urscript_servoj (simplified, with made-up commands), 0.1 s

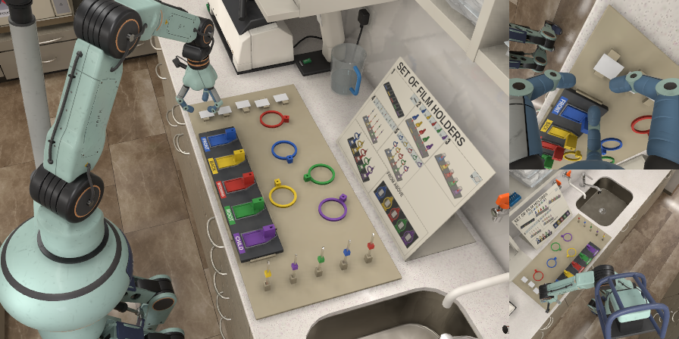R joints -42 18 103 -9 54 44, 337 309 65, -1 -2 -100, 100 5 -2, 46, tips 0 -34 139, 25 14 132, -25 15 132. Torso joints 225. Base. Camera 145 -868 1086, 19 65 -74, 96 -29 -1
servoj([-0.7357, 0.3153, 1.7920, -0.1517, 0.9378, 0.7669])
rq_move(173)
set_thumb([0.000, -0.034, 0.139])
set_index([0.025, 0.014, 0.132])
set_middle([-0.025, 0.015, 0.132])
set_torso([0.225])
set_base([0.000, 0.000, 0.0000])

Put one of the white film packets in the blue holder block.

servoj([-0.7599, 0.3729, 1.7935, -0.1568, 0.8665, 0.8481])
rq_move(179)
set_thumb([0.000, -0.031, 0.134])
set_index([0.023, 0.014, 0.131])
set_middle([-0.024, 0.013, 0.131])
